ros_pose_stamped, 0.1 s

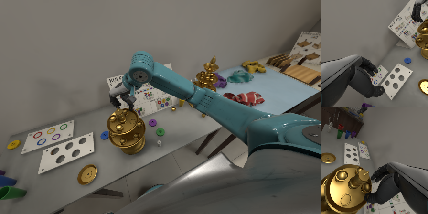R 462 -25 264, 1 0 -100, 71 71 0, 44, tips 15 18 125, 24 75 126, 6 80 126. L 408 354 337, 0 0 -100, -98 20 0, 42, tips 15 -18 124, 24 -75 126, 6 -75 125. Base. Head -26 49. Camera 115 -34 617, 59 -28 -75, -43 -90 0
right_pose: {position: {x: 0.4620, y: -0.0249, z: 0.2639}, orientation: {x: 0.382, y: 0.924, z: 0.000, w: 0.003}}
right_gripper: {position: 0.0443}
right_thumb: {thumb_x: 0.0146, thumb_y: 0.0183, thumb_z: 0.1247}
right_index: {index_x: 0.0242, index_y: 0.0751, index_z: 0.1257}
right_middle: {middle_x: 0.0056, middle_y: 0.0800, middle_z: 0.1261}
left_pose: {position: {x: 0.4077, y: 0.3539, z: 0.3367}, orientation: {x: 0.633, y: -0.774, z: -0.002, w: 0.001}}
left_gripper: {position: 0.0417}
left_thumb: {thumb_x: 0.0151, thumb_y: -0.0185, thumb_z: 0.1243}
left_index: {index_x: 0.0239, index_y: -0.0755, index_z: 0.1257}
left_middle: {middle_x: 0.0060, middle_y: -0.0749, middle_z: 0.1253}
base: {forward: 0.0000, left: 0.0000, turn_left: 0.000}
head: {pan: -0.445, tilt: 0.853}

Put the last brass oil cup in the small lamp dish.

right_pose: {position: {x: 0.4676, y: -0.0510, z: 0.2769}, orientation: {x: 0.366, y: 0.931, z: -0.004, w: 0.011}}
right_gripper: {position: 0.0424}
right_thumb: {thumb_x: 0.0147, thumb_y: 0.0181, thumb_z: 0.1247}
right_index: {index_x: 0.0242, index_y: 0.0750, index_z: 0.1257}
right_middle: {middle_x: 0.0066, middle_y: 0.0750, middle_z: 0.1251}
left_pose: {position: {x: 0.4076, y: 0.3538, z: 0.3368}, orientation: {x: 0.633, y: -0.774, z: -0.001, w: 0.001}}
left_gripper: {position: 0.0419}
left_thumb: {thumb_x: 0.0151, thumb_y: -0.0186, thumb_z: 0.1243}
left_index: {index_x: 0.0240, index_y: -0.0754, index_z: 0.1257}
base: {forward: -0.0001, left: 0.0001, turn_left: 0.000}
head: {pan: -0.444, tilt: 0.853}
